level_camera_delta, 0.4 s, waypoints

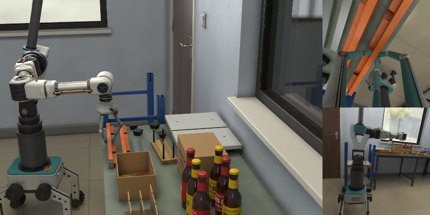R -255 828 1842, 0 100 0, -99 0 -14, 9, tips 0 -18 198, 4 6 196, -4 6 196. Base. Camera 1620, 0 34 94, 100 1 0

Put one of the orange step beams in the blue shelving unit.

R500475500500500500540t500544479i478465481m521466481 B500500500
